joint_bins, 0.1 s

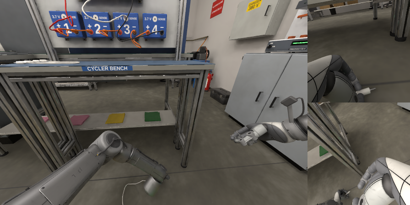R joints 88 126 -96 127 -55 42 -121, 415 -344 494, 5 82 -58, 77 -40 -50, 10, tips 17 32 122, 18 70 124, 7 47 80, -11 44 72. L joints 78 6 -120 76 -155 53 -20, 570 -89 2, 12 -41 -91, -96 -29 1, 0, tips 17 -35 121, 20 -55 122, 7 -47 72, -11 -45 64. Torso joints 75. Base. Camera 144 -9 805, 90 -7 -44, -8 -100 0

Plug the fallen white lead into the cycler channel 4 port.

128 128 128 128 128 128 128 25 128 128 128 128 128 128 128 128 128 128 128 128 129 128 128 129 128 130 129 0 128 128 128 128 128 128 128 128 127 128 128 127 128 128 128 128
